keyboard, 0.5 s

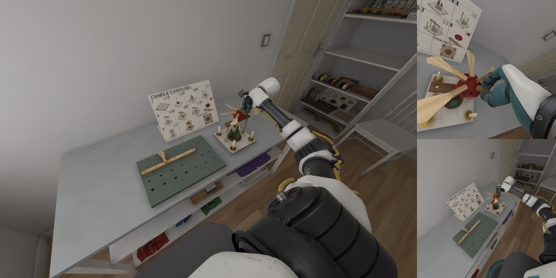R 219 462 667, 0 100 6, -14 -6 99, 7, tips 15 36 124, 24 57 125, 7 58 125, -10 42 56, -22 42 51. Base. Head -36 45. Camera 683, 1 72 69, 100 -1 0

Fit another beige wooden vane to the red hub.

> a4 w13 q21 x7
